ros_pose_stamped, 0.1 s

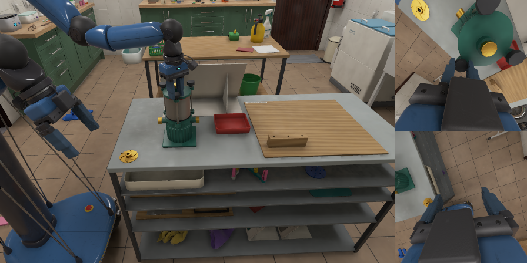R 448 -261 327, 43 -5 -90, -11 -99 0, 94. L 644 93 259, 0 0 -100, 76 65 0, 30. Base. Camera 729 -718 682, -1 80 -59, 100 0 -1
right_pose: {position: {x: 0.4483, y: -0.2611, z: 0.3274}, orientation: {x: 0.973, y: -0.056, z: 0.223, w: 0.011}}
right_gripper: {position: 0.0940}
left_pose: {position: {x: 0.6441, y: 0.0932, z: 0.2595}, orientation: {x: 0.421, y: 0.907, z: 0.000, w: 0.001}}
left_gripper: {position: 0.0297}
base: {forward: 0.0000, left: 0.0000, turn_left: 0.000}

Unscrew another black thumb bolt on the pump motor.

right_pose: {position: {x: 0.4481, y: -0.2604, z: 0.3277}, orientation: {x: 0.973, y: -0.056, z: 0.223, w: 0.012}}
left_pose: {position: {x: 0.6446, y: 0.0944, z: 0.2601}, orientation: {x: 0.257, y: 0.966, z: 0.001, w: 0.001}}
left_gripper: {position: 0.0002}
